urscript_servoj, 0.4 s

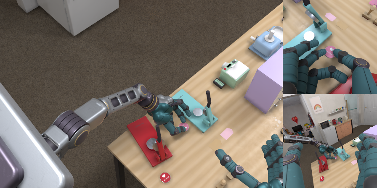R joints 102 30 19 97 66 89 -38, 385 -751 481, 93 36 -7, 33 -90 -29, 202, tips 0 -119 232, 37 116 235, 0 116 235, -37 116 235. L joints -37 99 -18 39 58 43 -4, 709 -560 70, -4 -67 -74, -100 3 2, 24, tips 0 27 231, 37 -52 235, 0 -26 236, -37 34 156. Torso joints 230. Camera -164 -357 1701, 54 1 -84, 3 -100 1
servoj([1.7725, 0.5292, 0.3326, 1.6878, 1.1442, 1.5580, -0.6641]) # right
rq_move(0) # right
set_thumb([0.000, -0.119, 0.232]) # right
set_index([0.037, 0.116, 0.235]) # right
set_middle([0.000, 0.116, 0.235]) # right
set_ring([-0.037, 0.116, 0.235]) # right
servoj([-0.6420, 1.7286, -0.3090, 0.6800, 1.0082, 0.7515, -0.0682]) # left
rq_move(224) # left
set_thumb([0.000, 0.027, 0.231]) # left
set_index([0.037, -0.052, 0.235]) # left
set_middle([0.000, -0.026, 0.236]) # left
set_ring([-0.037, 0.034, 0.156]) # left
set_torso([0.230])

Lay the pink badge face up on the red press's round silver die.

servoj([1.7735, 0.5271, 0.3326, 1.6886, 1.1446, 1.5589, -0.6634]) # right
servoj([-0.6039, 1.6865, -0.3344, 0.6917, 0.9948, 0.8450, -0.1239]) # left
rq_move(243) # left
set_thumb([0.000, 0.019, 0.228]) # left
set_middle([0.000, -0.016, 0.233]) # left
set_ring([-0.037, 0.035, 0.156]) # left
set_torso([0.229])
